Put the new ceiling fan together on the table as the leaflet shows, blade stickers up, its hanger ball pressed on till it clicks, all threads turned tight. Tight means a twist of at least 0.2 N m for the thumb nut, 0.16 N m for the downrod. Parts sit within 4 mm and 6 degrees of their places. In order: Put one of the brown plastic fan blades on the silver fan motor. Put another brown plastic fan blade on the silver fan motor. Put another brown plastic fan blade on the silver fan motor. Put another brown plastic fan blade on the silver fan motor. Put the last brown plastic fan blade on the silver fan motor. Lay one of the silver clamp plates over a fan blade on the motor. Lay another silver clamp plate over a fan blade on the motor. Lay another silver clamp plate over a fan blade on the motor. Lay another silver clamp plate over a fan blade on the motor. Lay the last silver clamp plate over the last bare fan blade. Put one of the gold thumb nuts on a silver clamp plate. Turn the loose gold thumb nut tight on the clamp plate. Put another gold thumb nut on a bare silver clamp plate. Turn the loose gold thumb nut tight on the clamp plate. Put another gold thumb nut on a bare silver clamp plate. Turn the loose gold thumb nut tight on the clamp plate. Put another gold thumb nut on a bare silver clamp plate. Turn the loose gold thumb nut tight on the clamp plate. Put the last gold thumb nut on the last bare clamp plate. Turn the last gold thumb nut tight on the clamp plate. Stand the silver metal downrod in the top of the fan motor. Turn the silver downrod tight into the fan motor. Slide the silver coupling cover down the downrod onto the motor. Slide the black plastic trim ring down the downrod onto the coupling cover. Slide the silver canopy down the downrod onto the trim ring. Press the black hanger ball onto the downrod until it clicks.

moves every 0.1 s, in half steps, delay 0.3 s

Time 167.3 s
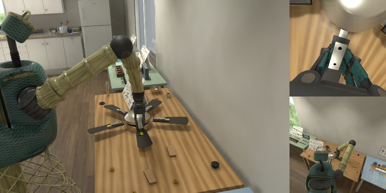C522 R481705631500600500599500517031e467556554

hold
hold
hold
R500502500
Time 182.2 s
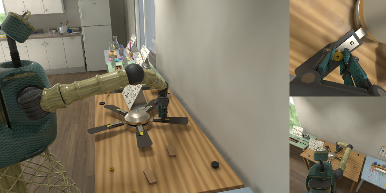C522 R523708664500600500459500591023e479595567

R500500500498544501500e490478520
R500500500498590501500
R500500500499608498500
R500502500499608498500e487474525
R500502500498608501500
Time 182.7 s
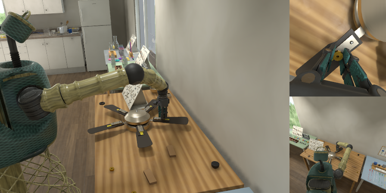C522 R523708664499600500470500595023e478593568

R500502500498610501500
R500502500499612498500
R500502500499612498500e481474533
R500502500498612501500
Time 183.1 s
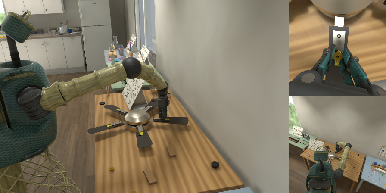C522 R523708664500600500548500588023e475587574

R501502502500612500500
R501502502499614498500
R501502502499610498500
R501502502500610500500e475482541
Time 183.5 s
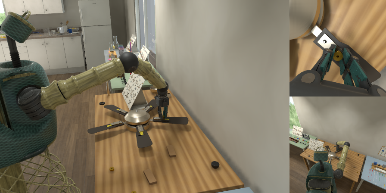C522 R523708664500600500597500523023e471581580

R501502502500612500500
R501502502499612498500
R501502502499612498500
R501502502500612500500e470490545
